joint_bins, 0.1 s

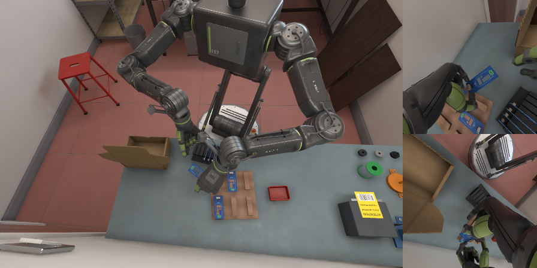R joints 76 18 -76 98 70 -85 -123, 507 31 137, 71 38 -59, -60 -9 -79, 5, tips 15 32 124, 15 61 125, 7 44 74, -10 40 66, -22 39 59. L joints 70 41 -70 95 62 -69 44, 555 145 101, -14 -13 -98, -98 19 12, 19, tips 16 -23 107, 17 -69 108, 6 -44 68, -10 -41 61, -21 -40 55. Torso joints 372. Base. Camera 691 263 813, -37 -28 -88, -48 87 -8

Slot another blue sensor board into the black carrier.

132 130 124 129 123 130 109 13 128 128 128 128 128 128 128 128 128 128 128 128 128 128 128 128 122 129 126 124 116 155 10 128 128 128 128 128 128 128 128 128 128 128 128 128 128 128 128 128 128 128
